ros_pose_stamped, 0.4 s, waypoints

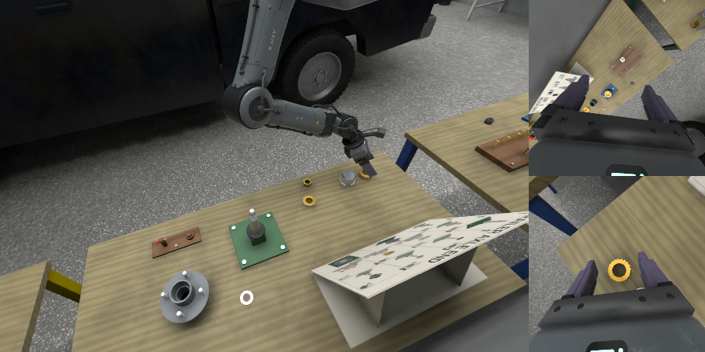R 243 -43 58, 42 42 -81, 71 -71 0, 72. L 518 386 634, 18 -10 -98, -94 -31 -14, 94. Base. Camera 545 -673 696, -58 34 -74, 58 81 -8
right_pose: {position: {x: 0.2430, y: -0.0427, z: 0.0584}, orientation: {x: -0.878, y: -0.365, z: -0.287, w: 0.117}}
right_gripper: {position: 0.0723}
left_pose: {position: {x: 0.5185, y: 0.3862, z: 0.6343}, orientation: {x: -0.803, y: 0.588, z: -0.102, w: 0.015}}
left_gripper: {position: 0.0940}
base: {forward: 0.0000, left: 0.0000, turn_left: 0.000}

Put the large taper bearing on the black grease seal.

right_pose: {position: {x: 0.2421, y: -0.0429, z: 0.0200}, orientation: {x: -0.876, y: -0.369, z: -0.287, w: 0.119}}
left_pose: {position: {x: 0.5184, y: 0.3861, z: 0.6342}, orientation: {x: -0.803, y: 0.588, z: -0.102, w: 0.015}}
base: {forward: 0.0001, left: -0.0001, turn_left: 0.000}
